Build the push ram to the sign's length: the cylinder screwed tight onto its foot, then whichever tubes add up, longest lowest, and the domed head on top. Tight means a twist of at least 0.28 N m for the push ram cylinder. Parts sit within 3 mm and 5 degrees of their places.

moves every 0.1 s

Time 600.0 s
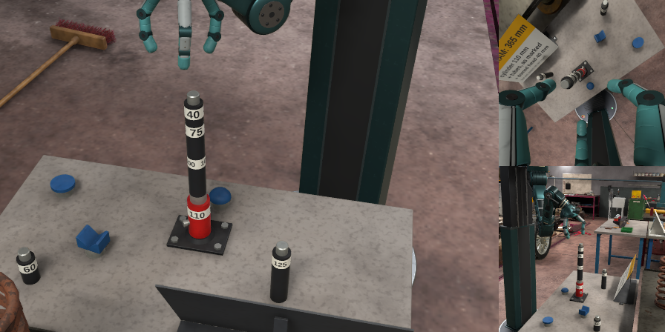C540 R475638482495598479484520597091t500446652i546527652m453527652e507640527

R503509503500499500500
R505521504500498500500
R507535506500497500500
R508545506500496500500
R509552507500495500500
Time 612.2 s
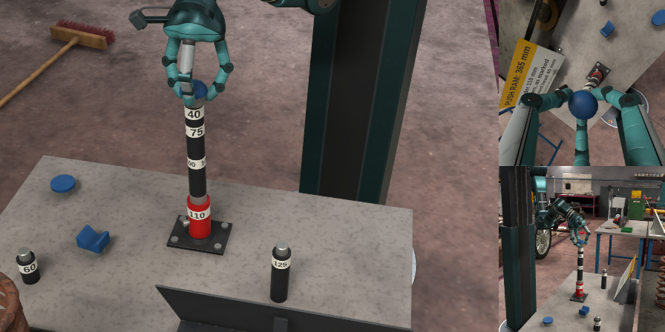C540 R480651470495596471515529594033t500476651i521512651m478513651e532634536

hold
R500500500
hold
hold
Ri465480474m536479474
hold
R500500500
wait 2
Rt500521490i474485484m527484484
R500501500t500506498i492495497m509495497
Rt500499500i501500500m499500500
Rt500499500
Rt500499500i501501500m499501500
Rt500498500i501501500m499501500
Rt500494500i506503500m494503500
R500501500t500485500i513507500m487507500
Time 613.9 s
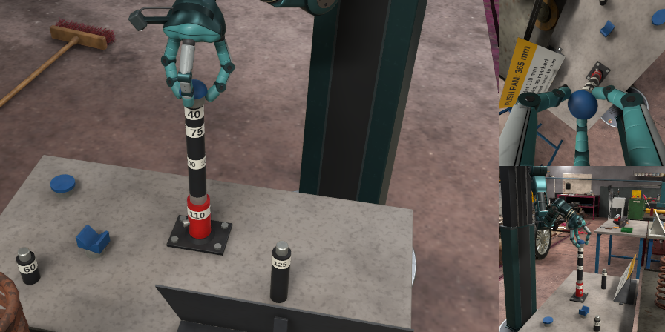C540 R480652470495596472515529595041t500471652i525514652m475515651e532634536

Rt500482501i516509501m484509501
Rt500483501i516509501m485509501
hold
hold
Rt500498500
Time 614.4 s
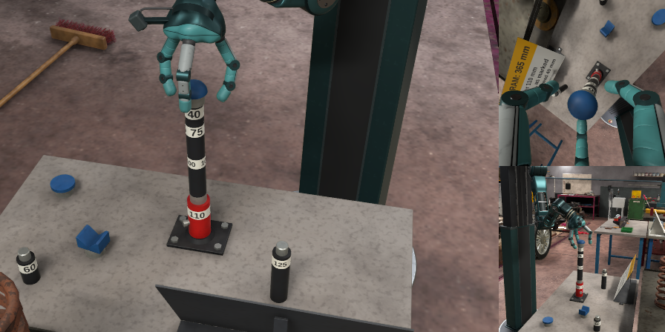C540 R480652470495596472515529595084t500450653i543525653m457525653e532634536

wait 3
R500499500
R500498500
R500496500
R500492500
R500486500
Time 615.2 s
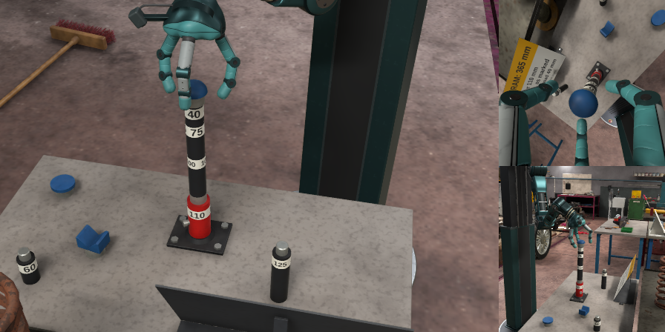C540 R480650470495596472515529595084t500450653i544525653m456525652e531634536

R500475500
R500465500
R500458500
R500457500
R500466499
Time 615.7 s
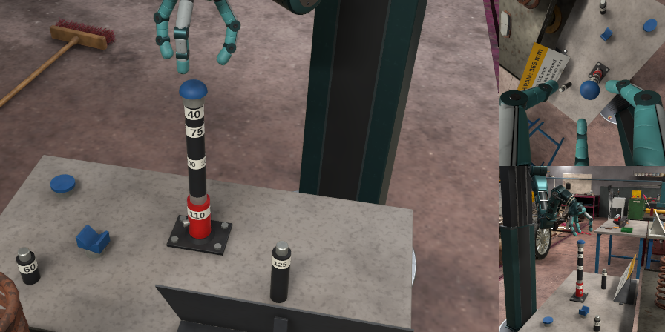C540 R480634470495596472515529594084t500450653i544525653m456525652e522630529

R500478499
R500490500
hold
hold
R500500500
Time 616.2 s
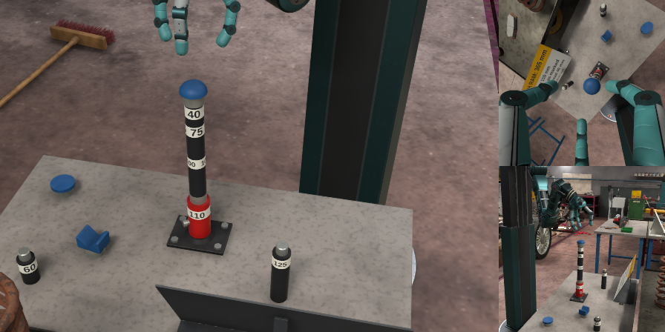C540 R480626470495596472515529595084t500450653i544525653m456525652e518628526

hold
hold
hold
hold
hold
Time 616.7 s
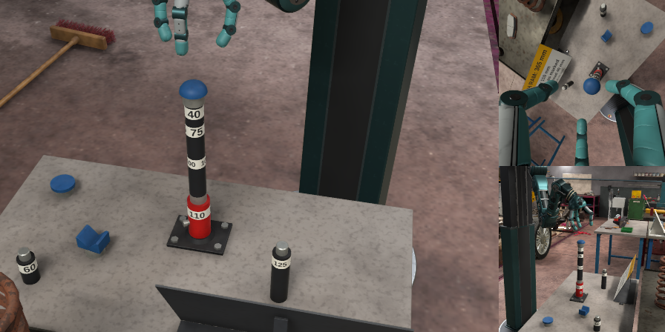C540 R480626470495596472515529595084t500450653i544525653m456525652e518628526

done
